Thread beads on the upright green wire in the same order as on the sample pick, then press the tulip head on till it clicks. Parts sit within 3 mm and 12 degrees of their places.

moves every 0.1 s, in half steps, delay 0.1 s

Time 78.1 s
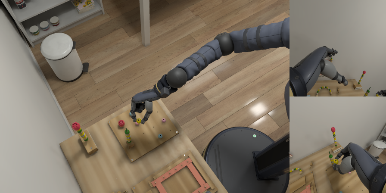C563 R485731341480574436405500530008t515529624i516559626m507544569r490540562l479540556e574719417 L530685260425538555566542562096t515512623i521394624m504394625r487393622l472396602e626746253

R476484500
R486490502
R494496500
hold
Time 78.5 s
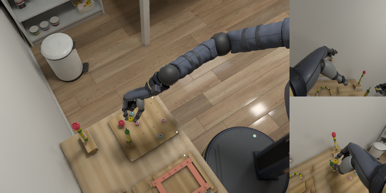C563 R480728341480575436405500530008t515529624i516559626m507544569r490540562l479540556e571717416 L530685260425538555566542562096t515512623i521394624m504394625r487393622l472396602e626746253

hold
hold
R494500490
R488500478
R484498468
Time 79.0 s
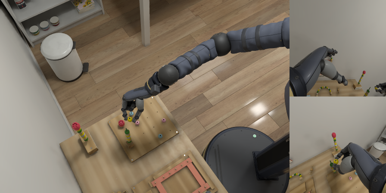C563 R479728339480574436405500530008t515529624i516559626m507544569r490540562l479540556e570717413 L530685260425538555566542562096t515512623i521394624m504394625r487393622l472396602e626746253

R482502468
R488504476
R494508486
R498512496
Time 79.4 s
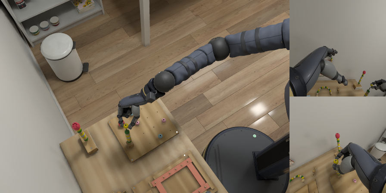C563 R476728334480575436405500530008t515529624i516559626m507544569r490540562l479540556e568716408 L530686260425538555566542562096t515512623i521394624m504394625r487393622l472396602e626746253

R500514500
R500518500
R500522500e504504504
R500526500
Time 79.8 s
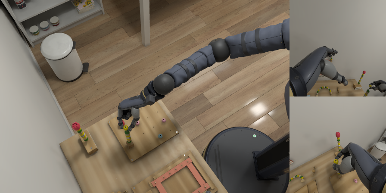C563 R476732333480574436405500530008t515529624i516559626m507544569r490540562l479540556e569717408 L530685260425538555566542562096t515512623i521394624m504394625r487393622l472396602e626746253

R500528502
R502524500
R500516500
hold
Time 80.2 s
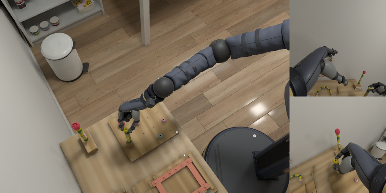C563 R476737333480574436405500530008t515529624i516559626m507544569r490540562l479540556e570719408 L530685260425538555566542562096t515512623i521394624m504394625r487393622l472396602e626746253

R500502500
hold
hold
Rt501503500i500496499m500500499r500501499l500500499
R502500504t500501500i500499500r500500499
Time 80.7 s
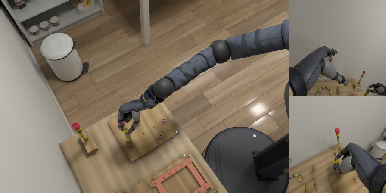C563 R476738333480574436405500531008t515529624i516559626m507544569r490540562l479540556e570719408 L530685260425538555566542562096t515512623i521394624m504394625r487393622l472396602e626746253

R506500514t500499500i500501500m500500501r500499500l500500501
R506502526t500498500i500502500m500500501r500500501l500500501
R504514534t500497500i500503500
R498528538t500492500i499512500m500500501r500500501l500500501
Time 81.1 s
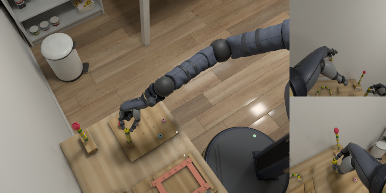C563 R476738337480574436405500531010t515527625i516561626m507544570r490540562l478540556e572720411 L530685260425538555566542562096t515512623i521394624m504394625r487393622l472396602e626746253

R486552542498500502500t500485500i499518499m500500502r500500502l500500502
R474572544496500502500t500487500i500516499l501499502
R470588546t500494500m499500502r500500502l500500502e506506506
R468590548496500502500m499500503r500500502l500500501
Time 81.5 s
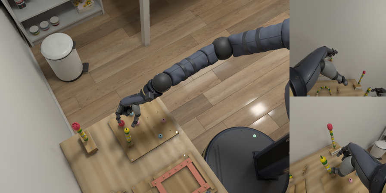C563 R473751345480573435405500530033t515513625i515579626m507544571r490540564l479539558e574722414 L530685260425538555566542562096t515512623i521394624m504394625r487393622l472396602e626746252

R470588548i500501500r500500502l500500501
R472582544
R480564532498500500500
R488548518
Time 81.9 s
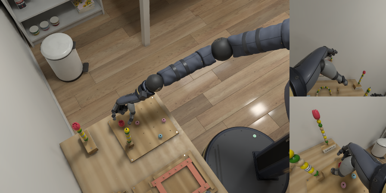C563 R467767354479572434405500530034t515513625i515580626m506544574r490540566l478539559e573721412 L530685260425538555566542562096t515512623i521394624m504394625r487393622l472396602e625747252

R494530510
R498516504500502502500
R500506500
hold
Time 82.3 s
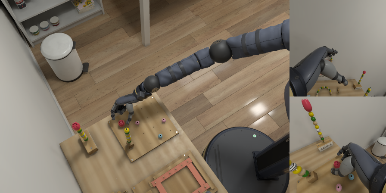C563 R466775357478571433405500530034t515513625i515580626m506544574r490540566l478539559e572721409 L530685260425538555566542562096t515512623i521394624m504394625r487393622l472396602e625747252

hold
R500510500t500504500i500496500
R500522500t500505500i500495500
R500530500t500505500i500495500
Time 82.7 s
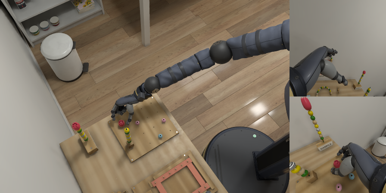C563 R466777357478571433405500531030t515516625i515577626m506544574r490540566l478539559e572721408 L530685260425538555566542562096t515512623i521394624m504394625r487393622l472396602e625747252

R500532500t500505500i500495500
R500524498t500504500i500495500
R500514500t500504500i500494500
R500506500t500505500i500494500
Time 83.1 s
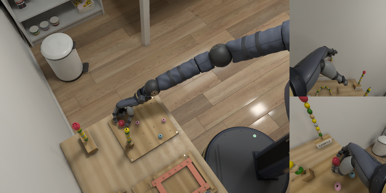C563 R466782357478571433405500531021t515521625i516571626m506544574r490540566l478539559e571721404 L530685260425538555566542562096t515512623i521394624m504394625r487393622l472396602e625747252

Rt500505500i500494500
Rt500505500i500494500
R500500500t500505500i500494500
Rt500505499i500495499
R500498500t501510497i501491497m500500497r500500498l501500498
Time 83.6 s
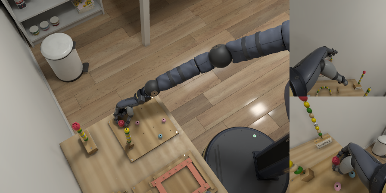C563 R466783357478571433405500531015t515525625i516567626m506544574r490540566l478539559e571721404 L530685260425538555566542562096t515512623i521394624m504394625r487393622l472396602e625747252

R500496500t501514496i502487495r500500497
R500484500m500500497r500500497l501500497
R502470498500500498500t501514496i502486496m500500497r500500497
R510444494i501487497m500500497r500500497l501500498
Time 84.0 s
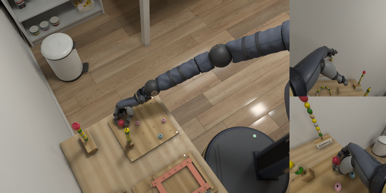C563 R466780357478571433405500531014t515526624i516565625m506544571r490540563l479539557e571721406 L530685260425538555566542562096t515512623i521394624m504394625r487393622l472396602e625747252

R518422490m500500497r500500497l500500498e516502552
R530406482
R542404476t500513497i502486496m500500497r500501497l500500498
R550402472
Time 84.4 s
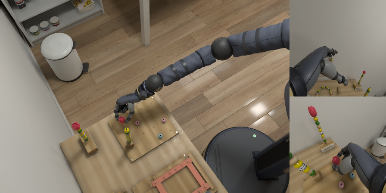C563 R470764354479572434405500531013t515527624i515566626m506544567r490540560l479539554e576722416 L530685260425538555566542562096t515512623i521394624m504394625r487393622l472396602e626746253

R550402470m500500497r500501498l500501498
R550402470e506492526
R546406470m500501498r499501499
R536416472
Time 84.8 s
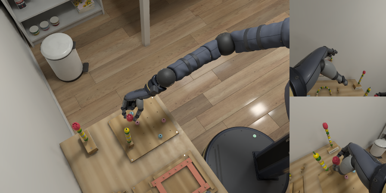C563 R480745349478572434405500531014t515526624i515566625m506544564r491541557l479540552e578723421 L530685260425538555566542562096t515512623i521394624m504394625r487393622l472396602e626746253

R520428478r499501499l500501499
R498444486
R482462492
R478478498500498500500
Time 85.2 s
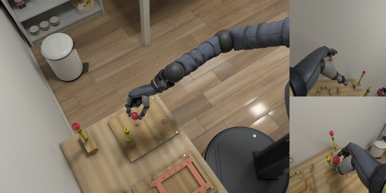C563 R483729344478571434405500531014t515526624i515566625m506545563r490542556l478541551e574718421 L530685260425538555566542562096t515512623i521394624m504394625r487393622l472396602e626746253

R486488498
R494494500
hold
R500500500
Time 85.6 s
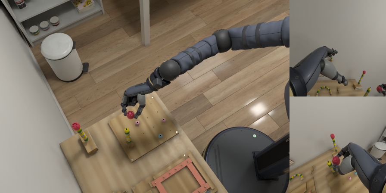C563 R481726344479571433405500530014t515526624i515566625m506545563r490542556l478541551e573717420 L530685260425538555566542562096t515512623i521394624m504394625r487393622l472396602e626746253

hold
R500500498
R496500488
R492498476
R486498466
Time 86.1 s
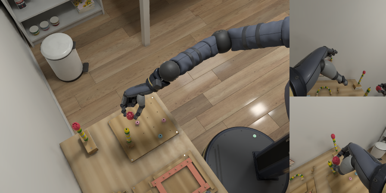C563 R480726342479571433405500530014t515526624i515566625m506545563r490542556l478541551e572717417 L530685260425538555566542562096t515512623i521394624m504394625r487393622l472396602e626746253

R484498458
R484500462e482490470
R488502470
R492504482
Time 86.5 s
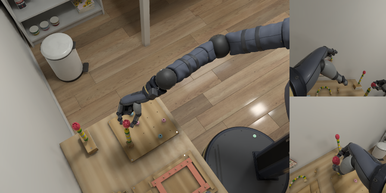C563 R477726334479572433405500530014t515526624i515566625m506545563r490542556l478541551e568715411 L530686260425538555566542562096t515512623i521394624m504394625r487393622l472396602e626746253

R498510492
R500512498
R500514500
R500512500
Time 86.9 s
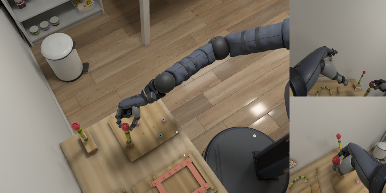C563 R476728333479571433405500530014t515526624i515566625m506545563r490542556l478541551e568716410 L530685260425538555566542562096t515512623i521394624m504394625r487393622l472396602e626746253

R502512500
R502512500
R500512502
hold
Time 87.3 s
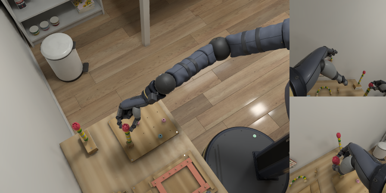C563 R476730333479571433405500530014t516526624i515565625m506545563r490542556l478541551e569717410 L530685260425538555566542562096t515512623i521394624m504394625r487393622l472396602e626746253

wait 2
R500506500
Rt500510498i501490497r500501500
Rt500503499i500496499
R500504502t500499500i500501500r500499500
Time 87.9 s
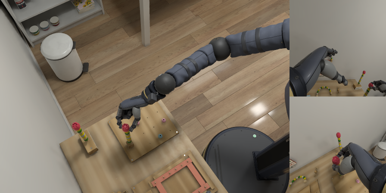C563 R476730333479571433405500530014t516526624i515565625m506545563r490542556l478541551e569717409 L530685260425538555566542562096t515512623i521394624m504394625r487393622l472396602e626746253

R500502502t499498500i500502500r500499500
R498498502t500497500i500504500
R500494500t500496500i500504500
R500492500t500495500i500506500m500499505r500500503l500500503
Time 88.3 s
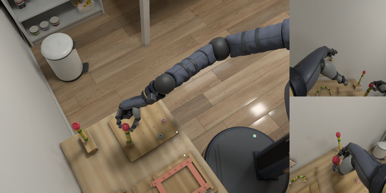C563 R476731333479572433405500530019t516523624i515569625m506545563r490542556l478541551e569717410 L530685260425538555566542562096t515512623i521394624m504394625r487393622l472396602e626746253

R500484500i500505500m500500506r500499504l500499503
R500476500m500500506r500499507l501498506
R498466498m500500505
R496462498504500502500m500499505r500500504l500500503
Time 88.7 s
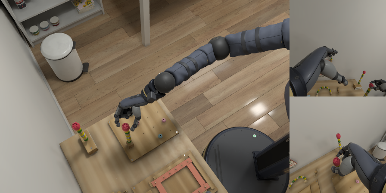C563 R476728333479571433405500530026t515519624i515574625m506545569r490541561l478540555e568716410 L530685260425538555566542562096t515512623i521394624m504394625r487393622l472396602e626746253

R496470496512496508500r500500502l500500502
R496482494520494512500r500500502
R494488492526492514500m500500501
R492488490528492516500l501500501
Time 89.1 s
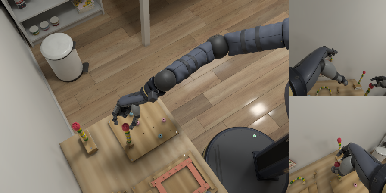C563 R475721332476577440404491527026t516519624i515575625m506544574r490541566l478539559e565711408 L530685260425538555566542562096t515512623i521394624m504394625r487393622l472396602e626746253

R492490488528492518500
R492490488528490518500e486478494
R492490488530490518500e484474494
R490488490530492518500
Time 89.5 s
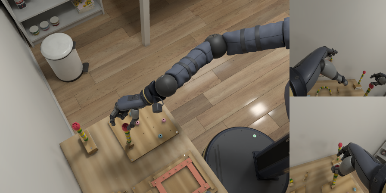C563 R473719330469584456405474516026t516519624i515575625m506544574r490541566l479539560e562707407 L530685260425538555566542562096t515512623i521394624m504394625r487393622l472396602e626746253

R492490488528492518500
R492490488528492516500
R492490488528492516500
R492488488528490518500
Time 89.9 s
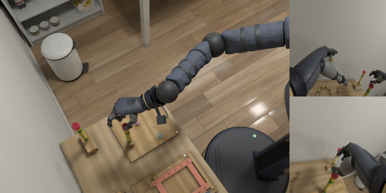C563 R471718329462587470408461505026t516519624i515575625m506544574r490541566l479539560e560704405 L530685260425538555566542562096t515512623i521394624m504394625r487393622l472396602e626746253

R494492488528490518500
R494492490526492516500
R494494492520494512500
R496496494512496508500
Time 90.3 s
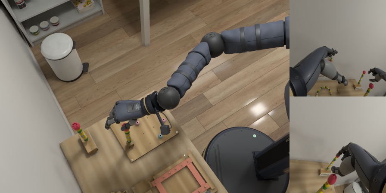C563 R469716327451586487414450489026t516519624i515575625m506544574r490541566l479539560e558700402 L530685260425538555566542562096t515512623i521394624m504394625r487393622l472396602e625746252

R498496498508498504500
R500498498
R500500500502500502500
hold
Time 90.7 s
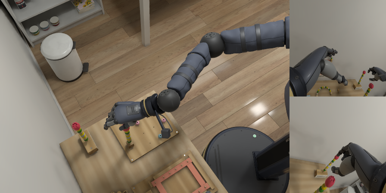C563 R468715326449585491416448485026t516519624i515575625m506544574r490541566l479539560e558700401 L530685260425538555566542562096t515512623i521394624m504394625r487393622l472396602e626746253

hold
hold
Rt504502500i500504500m500500501
Rt528517498i500519499m499502517r500498505l500500501
Rt548538486i502545490m498527544r499509534l499500516
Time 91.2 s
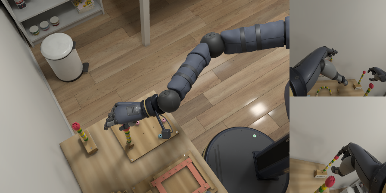C563 R468715326448585491416448485026t519520625i515578625m506543576r490540566l479539560e558700401 L530685260425538555566542562096t515512623i521394624m504394625r487393622l472396602e626746252

Rt546556469i509553480m498579543r494551553l492520539
Rt518562457i509543475m499598512r493595529l482563536
Rt491549464i508523482m500577480r494586498l482576509
Ri504510490r498546482l488554488
